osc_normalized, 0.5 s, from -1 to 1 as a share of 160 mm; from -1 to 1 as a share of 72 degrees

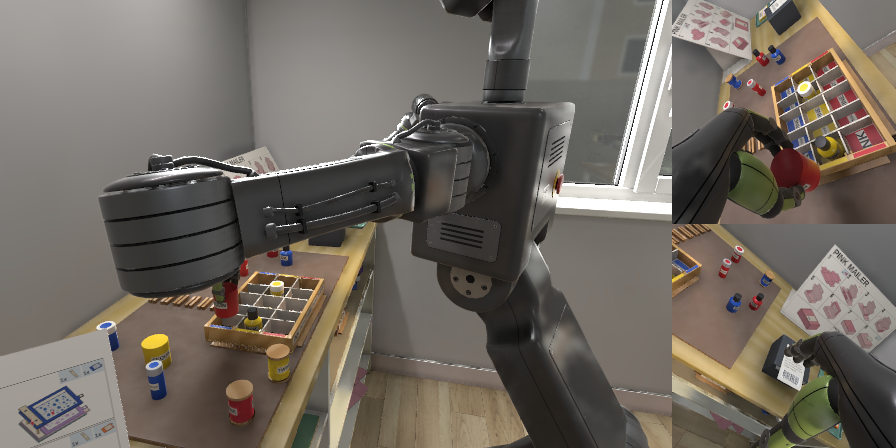R 402 -301 1051, -1 -1 -100, 92 40 -1, 96, tips 15 -12 123, 21 106 124, 4 106 125, -13 107 122, -28 104 102. L 397 284 945, 0 0 -100, -56 83 0, 38, tips 15 -19 125, 24 -73 126, 6 -73 125, -10 -41 57, -22 -40 52. Base. Camera -159 684 1301, 56 -76 -33, -80 -60 0

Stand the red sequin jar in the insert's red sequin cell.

[0.002, -0.002, -0.001, 0.000, 0.000, 0.000, -1.00, 0.000, 0.000, 0.000, 0.000, 0.000, 0.000, 0.000, 0.000, 0.000, 0.000, 0.000, 0.000, 0.000, 0.000, 0.000, 0.050, -0.714, -0.015, 0.000, 0.000, 0.000, 0.50, -0.006, 0.004, -0.005, 0.000, 0.000, 0.000, 0.000, 0.000, 0.000, 0.000, 0.000, 0.000, 0.000, 0.000, 0.000, 0.000, 0.000, 0.000]
